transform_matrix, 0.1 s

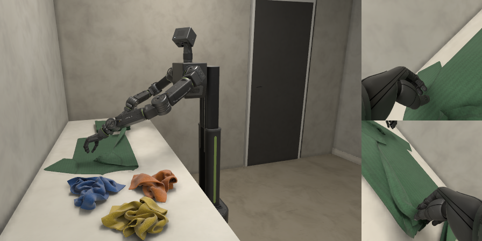R 510 -220 880, 1 0 -100, 97 25 1, 0, tips 14 34 106, 19 45 106, 3 44 107, -11 38 103, -24 40 92. L 721 239 872, 24 -3 -97, -97 8 -24, 8, tips 13 -29 104, 18 -50 105, 3 -50 105, -10 -50 103, -24 -52 92. Base. Camera 606 1675 1372, -27 -93 -24, -96 29 -2
right matrix: -0.251 0.968 0.007 0.510 0.968 0.251 -0.002 -0.220 -0.004 0.006 -1.000 0.880; gripper: 0.000; thumb: 0.014 0.034 0.106; index: 0.019 0.045 0.106; middle: 0.003 0.044 0.107; ring: -0.011 0.038 0.103; little: -0.024 0.040 0.092
left matrix: -0.084 -0.966 0.243 0.721 -0.996 0.079 -0.030 0.239 0.009 -0.245 -0.969 0.872; gripper: 0.008; thumb: 0.013 -0.029 0.104; index: 0.018 -0.050 0.105; middle: 0.003 -0.050 0.105; ring: -0.010 -0.050 0.103; little: -0.024 -0.052 0.092
base: 0.000 0.000 0.000

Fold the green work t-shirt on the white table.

right matrix: -0.253 0.967 0.002 0.475 0.967 0.253 -0.001 -0.220 -0.001 0.002 -1.000 0.871; thumb: 0.020 0.081 0.075; index: 0.014 0.018 0.091; middle: 0.005 0.028 0.097; little: -0.023 0.041 0.092
left matrix: -0.084 -0.966 0.244 0.721 -0.996 0.079 -0.029 0.239 0.009 -0.245 -0.969 0.871; index: 0.018 -0.049 0.105; ring: -0.010 -0.051 0.102; little: -0.023 -0.052 0.092
